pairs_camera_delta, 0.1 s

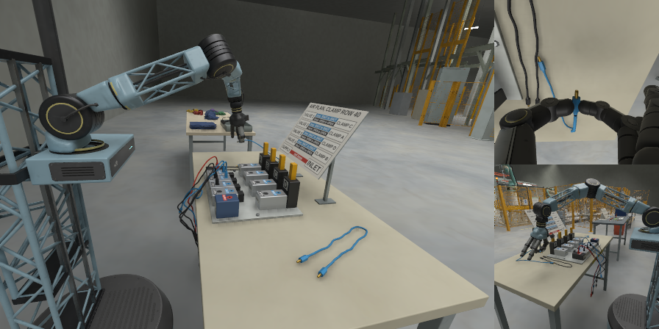R -38 -142 1383, 12 90 42, -24 -38 89, 5, tips 0 -16 158, 30 115 165, 0 13 160, -30 115 165. Base. Camera 1309, 5 -94 -32

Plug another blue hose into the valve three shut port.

position x=+25 y=-63 z=-14 rotation rx=+0.0 ry=+2.5 rz=-5.8 grip=-5 thumb thumb_x=+0 thumb_y=+6 thumb_z=-3 index index_x=+0 index_y=-3 index_z=+2 middle middle_x=+0 middle_y=-11 middle_z=-5 ring ring_x=+0 ring_y=-1 ring_z=+1 | base forward=+0 left=+0 turn_left=+0.0
